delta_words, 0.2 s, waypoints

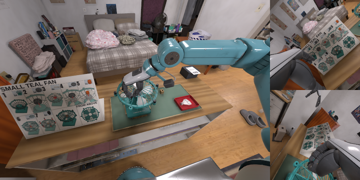R -15 305 269, -8 100 2, -100 -8 6, 4, tips 16 36 124, 24 56 125, 7 54 125. L -468 233 26, 0 100 0, 25 0 -97, 96, tips 15 12 123, 21 -106 124, 4 -106 125. Base. Head -14 46. Camera 550, 0 72 70, 100 0 0

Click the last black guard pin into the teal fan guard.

R left 3 down 9 near 21 tipnear 1 close 4t501513495i498493498m499495497 L right 0 B500500500
